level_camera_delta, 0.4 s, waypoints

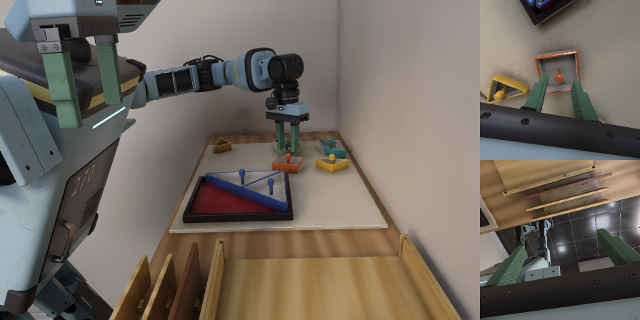R -170 83 471, 0 100 0, -8 0 -100, 110. L 109 341 1100, 0 100 -1, -70 1 71, 36. Base. Camera 1315, -2 32 95, 100 6 0

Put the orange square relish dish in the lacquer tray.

R500500500 L501525498501500499500 B500500500
